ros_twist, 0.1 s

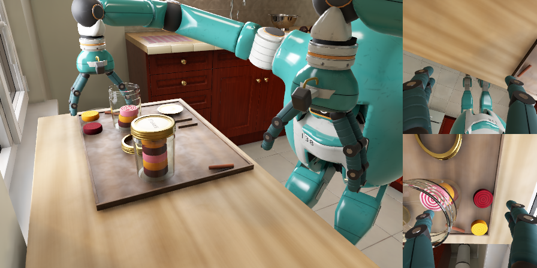R 521 -467 79, 0 0 -100, 96 -28 0, 126, tips 0 -76 145, 12 74 147, -12 74 146. L 462 91 130, 0 0 -100, 0 -100 0, 126, tips 0 75 145, 12 -74 147, -12 -74 147. Base. Camera 857 243 363, -64 -63 -45, -71 71 2

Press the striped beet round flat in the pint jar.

right_twist: {linear: {x: -0.004, y: 0.003, z: 0.007}, angular: {x: 0.00, y: 0.00, z: 0.00}}
right_gripper: {position: 0.126}
right_thumb: {thumb_x: 0.000, thumb_y: 0.000, thumb_z: 0.000}
right_index: {index_x: 0.000, index_y: 0.000, index_z: 0.000}
right_middle: {middle_x: 0.000, middle_y: 0.000, middle_z: 0.000}
left_twist: {linear: {x: 0.000, y: 0.000, z: 0.000}, angular: {x: 0.00, y: 0.00, z: 0.00}}
left_gripper: {position: 0.126}
left_thumb: {thumb_x: 0.000, thumb_y: 0.000, thumb_z: 0.000}
left_index: {index_x: 0.000, index_y: 0.000, index_z: 0.000}
left_middle: {middle_x: 0.000, middle_y: 0.000, middle_z: 0.000}
cmd_vel: {linear: {x: 0.000, y: 0.000}, angular: {z: 0.00}}
